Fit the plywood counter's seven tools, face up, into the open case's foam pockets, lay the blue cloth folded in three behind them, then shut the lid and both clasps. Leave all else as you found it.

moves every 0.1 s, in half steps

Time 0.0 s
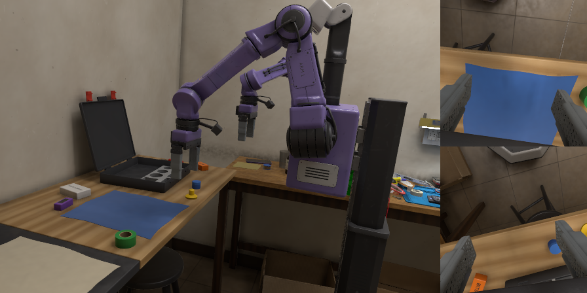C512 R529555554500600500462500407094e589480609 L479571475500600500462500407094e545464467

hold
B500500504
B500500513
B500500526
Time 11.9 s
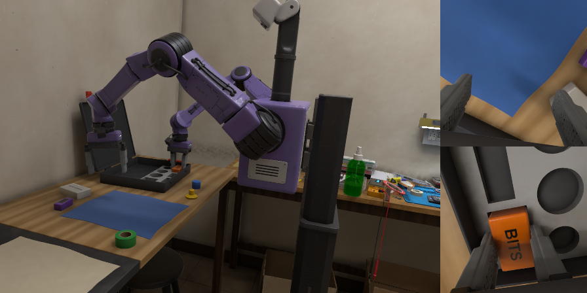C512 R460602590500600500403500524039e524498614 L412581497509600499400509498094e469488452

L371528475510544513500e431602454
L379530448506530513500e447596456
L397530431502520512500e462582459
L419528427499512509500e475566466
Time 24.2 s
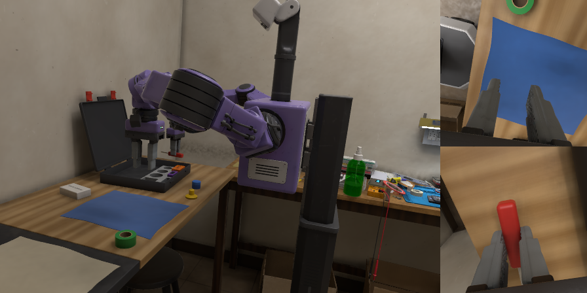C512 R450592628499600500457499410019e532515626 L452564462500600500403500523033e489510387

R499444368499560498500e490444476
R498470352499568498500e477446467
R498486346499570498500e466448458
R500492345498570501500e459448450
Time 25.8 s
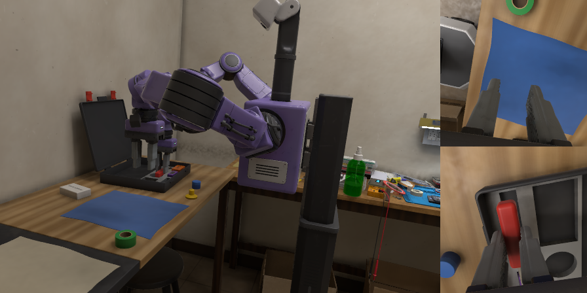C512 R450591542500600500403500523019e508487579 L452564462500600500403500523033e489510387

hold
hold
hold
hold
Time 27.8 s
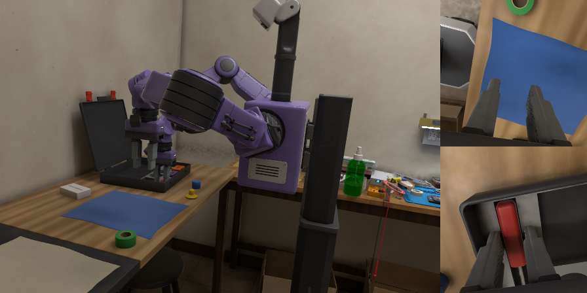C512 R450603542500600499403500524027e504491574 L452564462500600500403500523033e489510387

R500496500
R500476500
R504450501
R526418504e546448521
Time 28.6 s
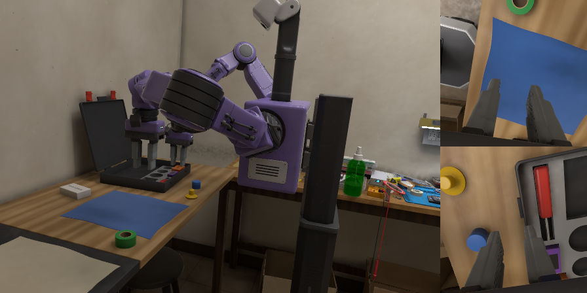C512 R468584545499600499403499524027e520476580 L452564462500600500403500523033e489510387

R626506522
R591526516
R554534511
R524526503
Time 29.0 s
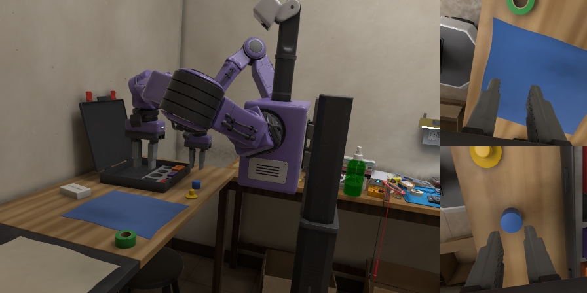C512 R483588548499600500403499524027e529471582 L452564462500600500403500523033e489510387

hold
hold
hold
R501512502500500500535
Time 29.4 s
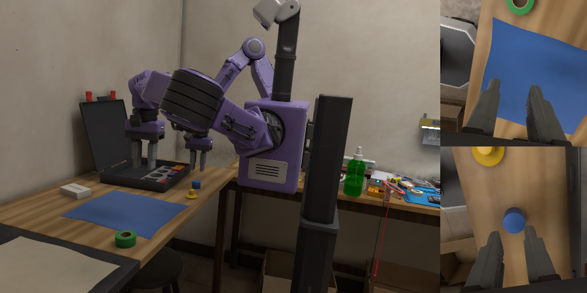C512 R484589548500600500403500524027e529471581 L452564462500600500403500523033e489510387

R501526502
R501542502
R500552500
R500554500500498500500e460516466
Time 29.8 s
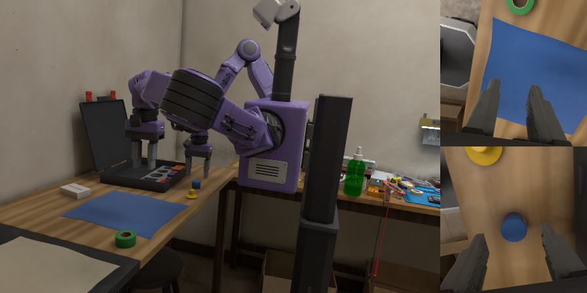C512 R484595548500600500403500524062e524473578 L452564462500600500403500523033e489510387

R501550502e463518468
R501540502e471514475
R501528502
R500516500
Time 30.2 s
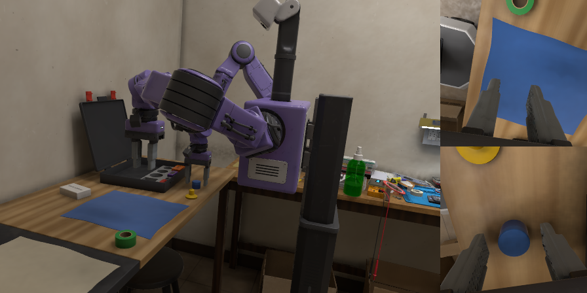C512 R484603548500600500403500523062e518476573 L452564462500600500403500523033e489510387

hold
R500500500
hold
hold
R500500500500500500460
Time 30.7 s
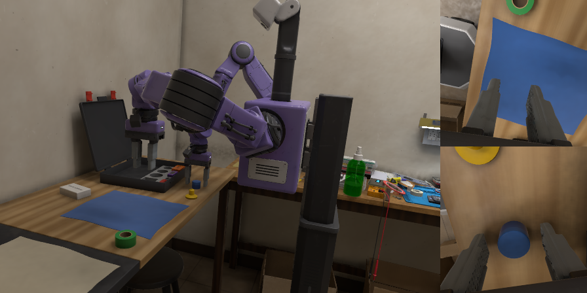C512 R484604548500600500403500523061e518476573 L452564462500600500403500523033e489510387

R500500500500500500460
R500500500500500500460
R500500500500500500490
R500486500500500500490
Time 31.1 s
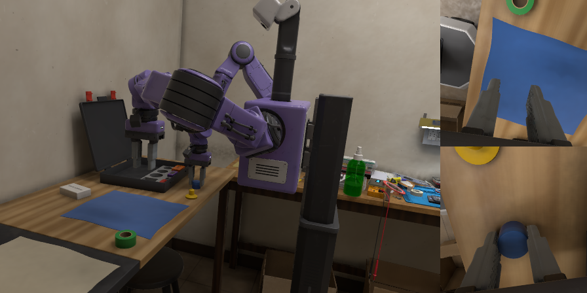C512 R484604548500600500403500523033e518476573 L452564462500600500403500523033e489510387

R500464500500500500490
R492436513
R475412535
R453412565e555490577
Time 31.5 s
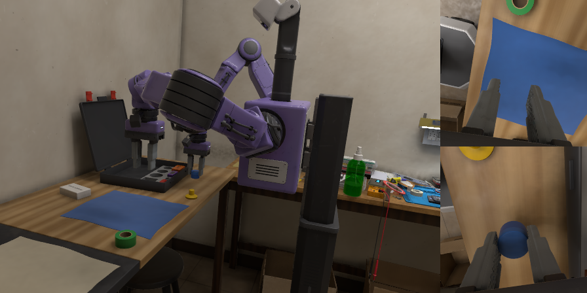C512 R481591552499600500403500523033e525472578 L452564462500600500403500523033e489510387

R433432594e533510580
R420460613e509526575
R414480621e489536564
R413492623e477542555
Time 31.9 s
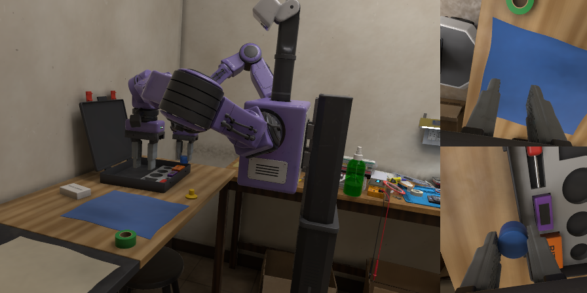C512 R466584571500600499403501523033e529475592 L452564462500600500403500523033e489510387

R411500626e469550549
R416512620e463556543
R422526612e459560536
R437536589e460554525
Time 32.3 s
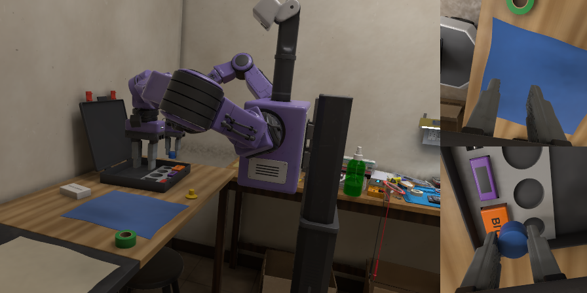C512 R452586592501600499403501523033e523485601 L452564462500600500403500523033e489510387

R460542559e467544516
R480534529
R493520511
hold
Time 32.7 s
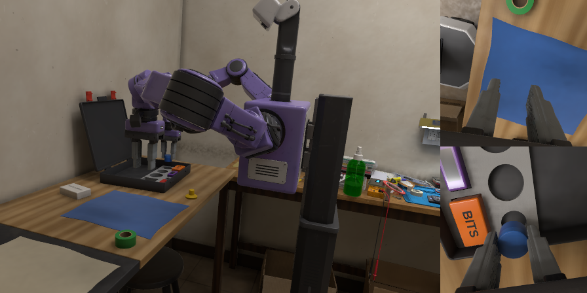C512 R448592597500600500403500523033e518491603 L452564462500600500403500523033e489510387

hold
hold
R500518500
R500534500
R501544502
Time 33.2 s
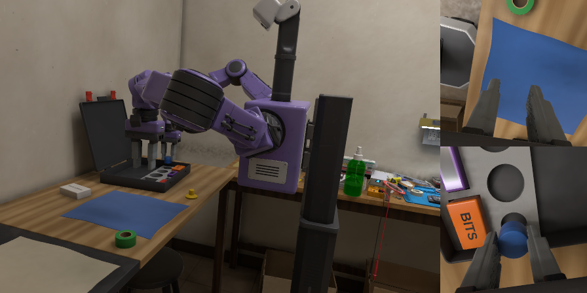C512 R448593597500600500403500523033e517492603 L452564462500600500403500523033e489510387

R499540503
R500534500
R500526500
R502518499
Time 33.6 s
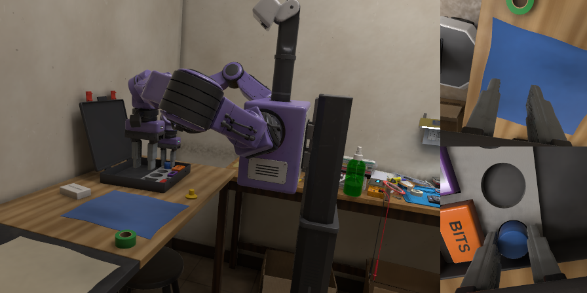C512 R447601597500600500403500523033e514495602 L452564462500600500403500523033e489510387

R500510500
hold
hold
hold
R500500500500500500510
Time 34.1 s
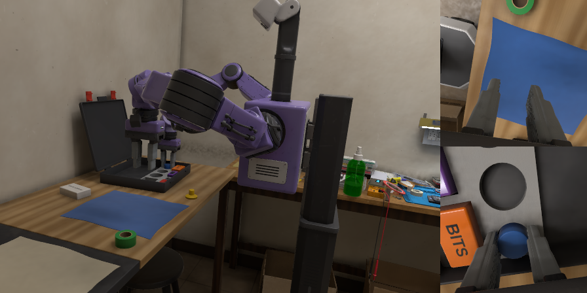C512 R447602597500600500403500523033e514496602 L452564462500600500403500523033e489510387

R500500500500500500508
hold
hold
R500490500
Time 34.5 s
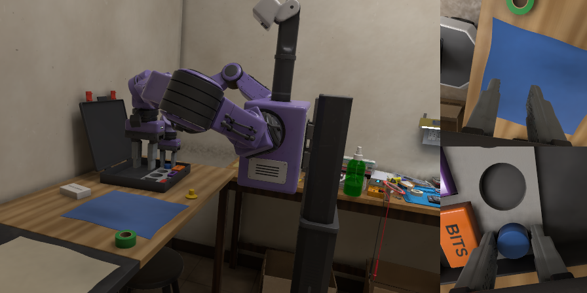C512 R447602597500600500403500523041e514496602 L452564462500600500403500523033e489510387

R500468500e514488504
R507442487e525470501
R516416464e534450489
R531416430e538438474
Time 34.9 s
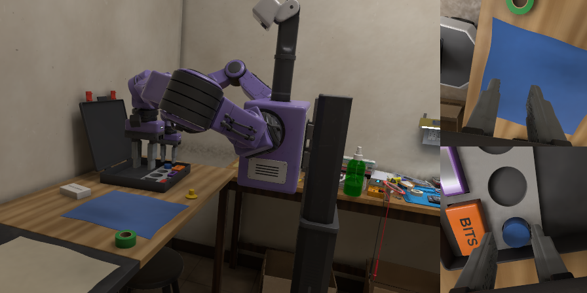C512 R448596596500600500403500523041e517491602 L452564462500600500403500523033e489510387

R543432401e534438460
R551458381e524444451
R555476374e516452445
R556488371e511458440
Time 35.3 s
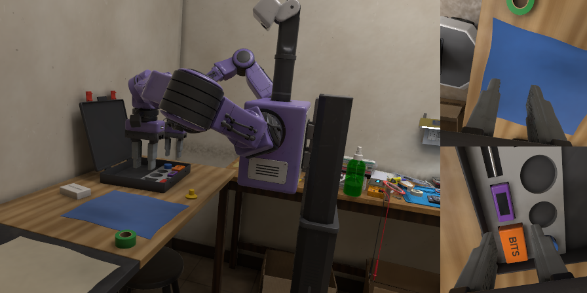C512 R457584576499600500403499523041e523480594 L452564462500600500403500523033e489510387

R558492369e508464437
R557494367e505468434
R557494367e504470432
R558498369e503476428
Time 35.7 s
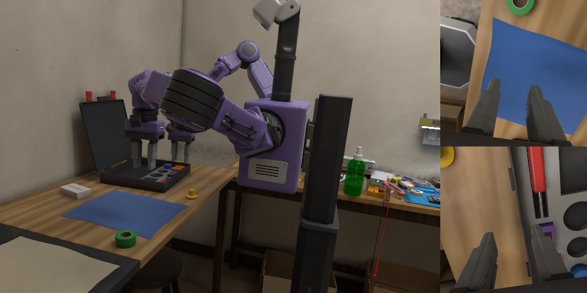C512 R467582552499600501403499523041e524474582 L452564462500600500403500523033e489510387

R558500369e502480426
R555508374e498488425
R552518383
R542528407497502499500
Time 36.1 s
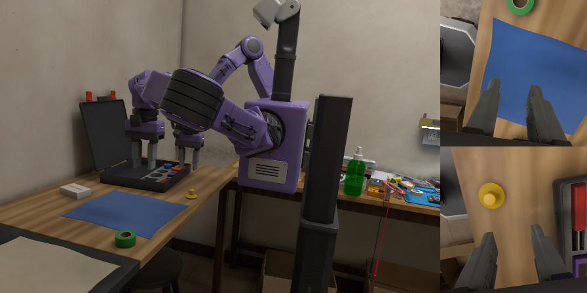C512 R477583530500600501403499523041e525471568 L452564462500600500403500523033e488510387

R527534439
R513528469
R505518488
hold
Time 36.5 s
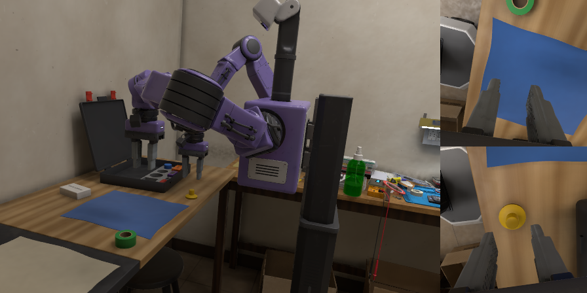C512 R481588522500600500403500524041e523472561 L452564462500600500403500523033e489510387

hold
hold
R502524499500500500506
R503548501
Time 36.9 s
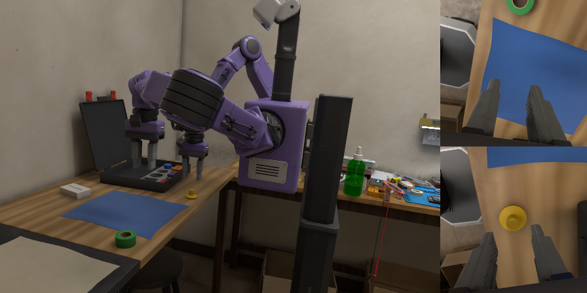C512 R481590522500600500403500524047e522472560 L452564462500600500403500523033e489510387

R503564501500498500500
R503562501e466528477
R502552499e471526482
R503538501e479520486
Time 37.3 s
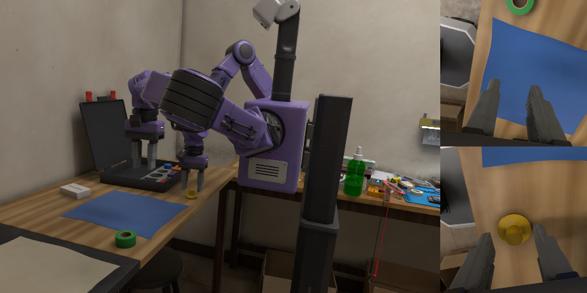C512 R481601522501600500403501523047e516477556 L452564462500600500403500523033e489510387

R500520500
R500508500
hold
hold
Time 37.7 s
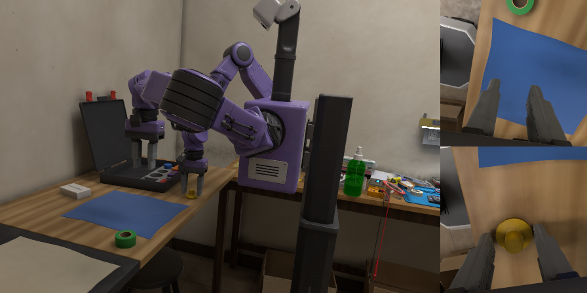C512 R481603522500600500403500523047e514479555 L452564462500600500403500523033e489510387

hold
R500500500500500500460
R500500500500500500460
R500500500500500500474
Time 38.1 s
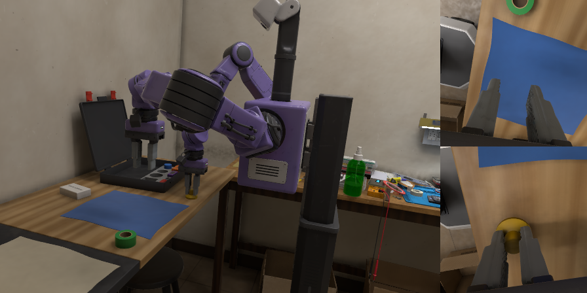C512 R481604522500600500403500523019e514479554 L452564462500600500403500523033e489510387

hold
R500486500
R500466500
R493438513
R480414536e542466562
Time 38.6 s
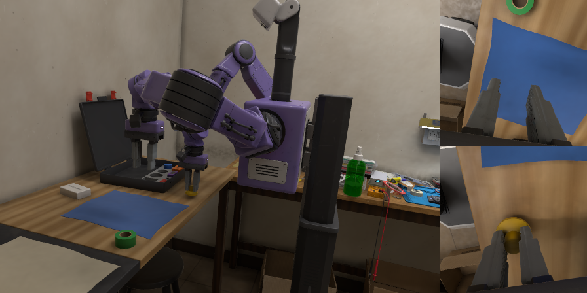C512 R481598522500600500403500523019e517476557 L452564462500600500403500523033e489510387

R462412566e538472582
R444430597e523488589
R433458615e508504586
R426480626e495518579
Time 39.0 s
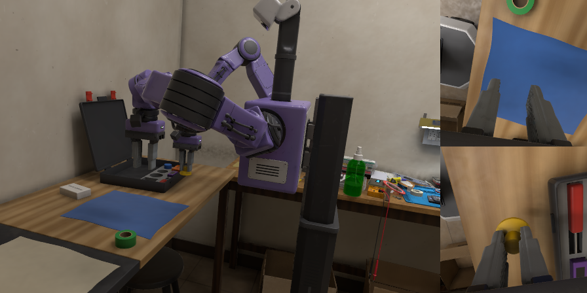C512 R472585537500600499403500523019e522473573 L452564462500600500403500523033e489510387

R425490628e491526572
R425496628e487532567
R425498628e484536564
R425504630e480542558
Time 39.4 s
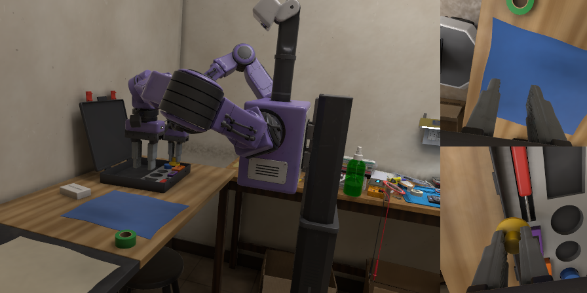C512 R458583559501600499403501523019e520478586 L452564462500600500403500523033e489510387

R428514625503500501500e476546551
R435528614e472552544
R448536589e470548532
R466540559e475538520
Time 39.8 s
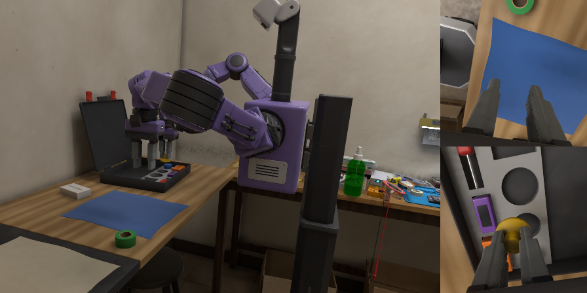C512 R446587579501600499403501523019e515487594 L452564462500600500403500523033e489510387

R484532530
R495520512
R499508503
hold
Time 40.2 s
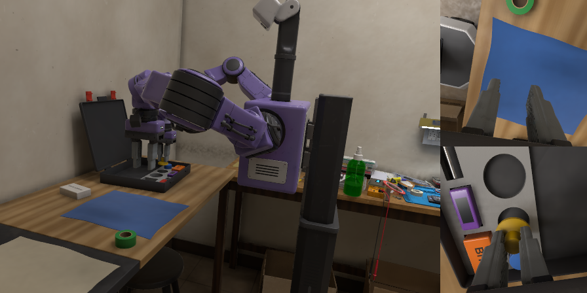C512 R444592583500600500403500523019e513490595 L452564462500600500403500523033e489510387

hold
hold
R500516500
R499534498
R499544498
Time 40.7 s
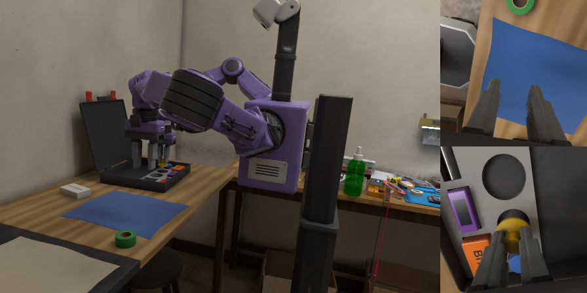C512 R444593583500600500403500523019e512491595 L452564462500600500403500523033e489510387

R500540500
R500532500
R500524500
R500518500
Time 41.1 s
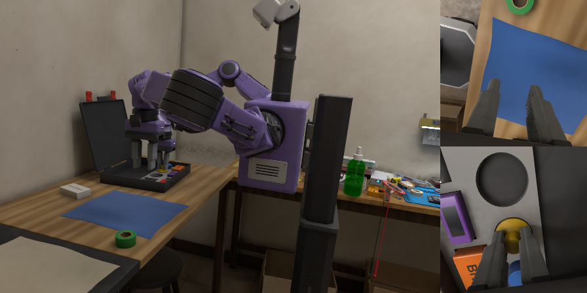C512 R444600583500600500403500523019e509494594 L452564462500600500403500523033e489510387

R500512500
hold
hold
hold
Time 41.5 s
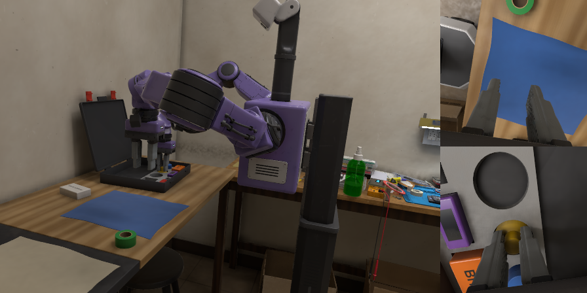C512 R444602583500600500403500523019e509495594 L452564462500600500403500523033e489510387

R500500500500500500510 L483504512500490500540
R500496500500500500508 L462508526502478499540
R500480500e508494506 L430518551506460500531
R503460501e519482509 L406524569509446501500
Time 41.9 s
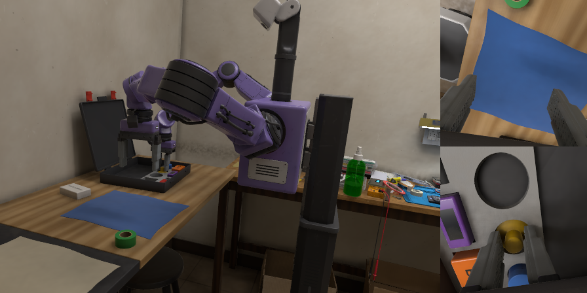C512 R444601583500600500403500523027e509494595 L446566466501600501401500511084e485505392

R516428503500496500500e539460511 L390528578511438501500
R535406506500492500500e561444515 L383528582511434503500
R566400509500486500500e585434524 L381528583512434505500
R592410513499480498500e604438531 L382528585513434507500
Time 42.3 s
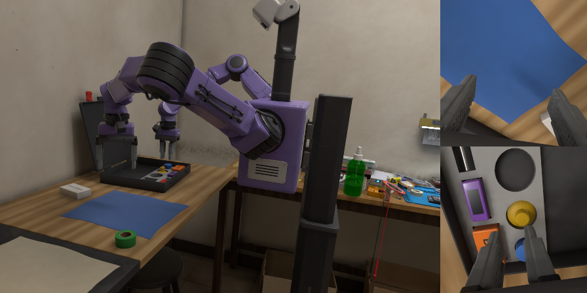C512 R449586584499600500402499519027e519486597 L425571480499600507404501472084e472498409

R612424516499476498500e616446535 L382528585513434508500
R621436519499472498500e625458539 L381530583511432509500
R623442518499472498500e631470539 L381532581509434510500
R620448517499472498500e632484534 L384536578509436510500
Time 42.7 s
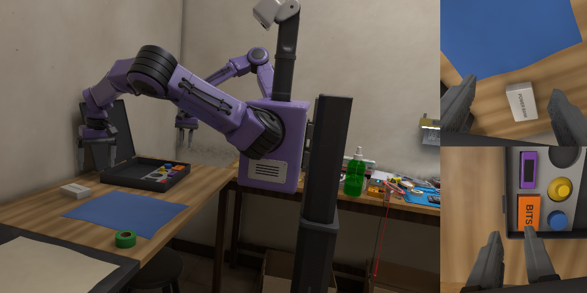C512 R470574588499600500400499503027e542477605 L404577495492599510424500435084e462500429

R605458514499476496500e616498529 L403538566507446510500
R585468509499480496500e597536556 L424536551505458509500
R569474508501484496500e582590594 L439536540505468509500
R555478508501488497500e565614601 L453536531504476507500
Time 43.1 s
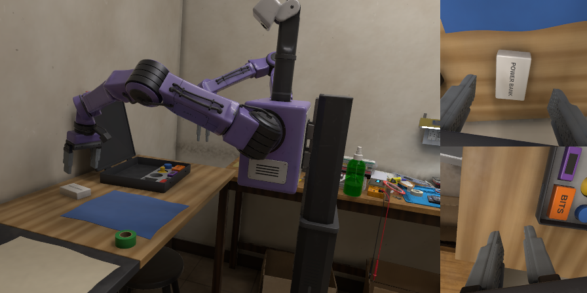C512 R487567589499600499401499489027e561482615 L388583505484598510445500416084e457507445

R543484510501492497500e546608580 L467534523502484506500
R525490507e524568545 L481524512
R513494500501498497500e508530519
R504498499e501506504
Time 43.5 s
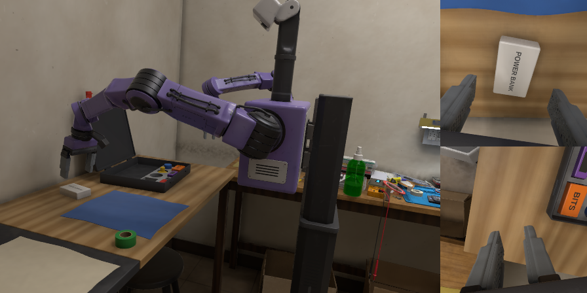C512 R492564591500600500401500486027e568497626 L384588508482598509451499413084e456511451

hold
hold
hold
hold
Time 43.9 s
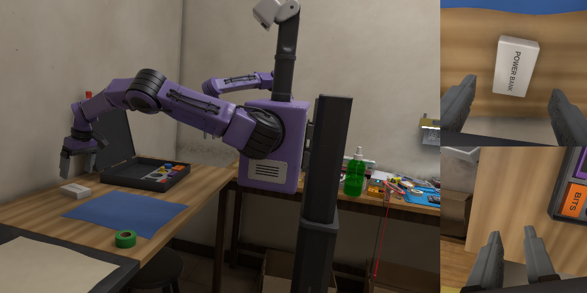C512 R492565591500600500401500486027e567497626 L384588508481598510451499413084e456511450

L496524501
L493548504502500499500
L492566507
L490564507
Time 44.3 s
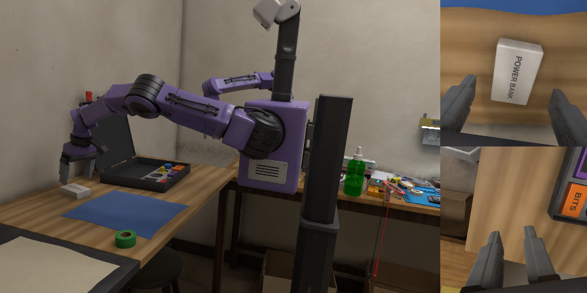C512 R492565591500600500401500486027e567497626 L383595509482598510451500413084e455515452

L493552504500500500500
L495538504
hold
L498508501
